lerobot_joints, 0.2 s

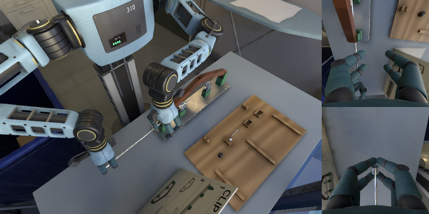R joints 100 78 -120 128 -114 77 56, 390 -332 74, 14 -18 -97, -99 1 -14, 0, tips 19 -4 130, 19 9 130, -19 7 129, -19 -6 129. L joints 76 -2 -76 80 -113 98 82, 448 -103 155, 11 -5 -99, 99 8 10, 42, tips 19 29 131, 19 -29 131, -19 -29 131, -19 28 131. Torso joints 753. Base. Camera 655 -276 682, -45 34 -83, 66 75 -4
{"right_j1.pos": 100.5, "right_j2.pos": 77.7, "right_j3.pos": -119.6, "right_j4.pos": 128.0, "right_j5.pos": -113.5, "right_j6.pos": 77.0, "right_j7.pos": 56.0, "right_grip.pos": 0, "right_thumb_x.pos": 18.6, "right_thumb_y.pos": -4.0, "right_thumb_z.pos": 130.3, "right_index_x.pos": 18.6, "right_index_y.pos": 9.1, "right_index_z.pos": 130.5, "right_middle_x.pos": -18.6, "right_middle_y.pos": 6.7, "right_middle_z.pos": 129.4, "right_ring_x.pos": -18.6, "right_ring_y.pos": -6.4, "right_ring_z.pos": 129.4, "left_j1.pos": 75.9, "left_j2.pos": -2.2, "left_j3.pos": -75.5, "left_j4.pos": 80.0, "left_j5.pos": -112.5, "left_j6.pos": 97.7, "left_j7.pos": 82.3, "left_grip.pos": 38, "left_thumb_x.pos": 18.8, "left_thumb_y.pos": 29.0, "left_thumb_z.pos": 130.9, "left_index_x.pos": 18.6, "left_index_y.pos": -29.2, "left_index_z.pos": 131.2, "left_middle_x.pos": -18.6, "left_middle_y.pos": -28.6, "left_middle_z.pos": 131.5, "left_ring_x.pos": -18.6, "left_ring_y.pos": 28.2, "left_ring_z.pos": 131.3, "t1.pos": 752.5, "forward.pos": 0.0, "left.pos": 0.0, "turn_left.pos": 0.0}

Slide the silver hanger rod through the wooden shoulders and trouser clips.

{"right_j1.pos": 100.1, "right_j2.pos": 69.0, "right_j3.pos": -119.5, "right_j4.pos": 128.9, "right_j5.pos": -112.2, "right_j6.pos": 77.4, "right_j7.pos": 65.1, "right_grip.pos": 0, "right_thumb_x.pos": 18.6, "right_thumb_y.pos": -1.4, "right_thumb_z.pos": 129.2, "right_index_x.pos": 18.6, "right_index_y.pos": 6.0, "right_index_z.pos": 129.4, "right_middle_x.pos": -18.6, "right_middle_y.pos": 5.3, "right_middle_z.pos": 128.7, "right_ring_x.pos": -18.6, "right_ring_y.pos": -5.1, "right_ring_z.pos": 128.7, "left_j1.pos": 72.4, "left_j2.pos": 10.8, "left_j3.pos": -69.4, "left_j4.pos": 87.1, "left_j5.pos": -112.0, "left_j6.pos": 90.5, "left_j7.pos": 82.9, "left_grip.pos": 38, "left_thumb_x.pos": 18.8, "left_thumb_y.pos": 29.1, "left_thumb_z.pos": 130.9, "left_index_x.pos": 18.6, "left_index_y.pos": -29.9, "left_index_z.pos": 130.9, "left_middle_x.pos": -18.6, "left_middle_y.pos": -29.0, "left_middle_z.pos": 131.5, "left_ring_x.pos": -18.6, "left_ring_y.pos": 28.7, "left_ring_z.pos": 131.4, "t1.pos": 752.7, "forward.pos": 0.0, "left.pos": 0.0, "turn_left.pos": 0.0}
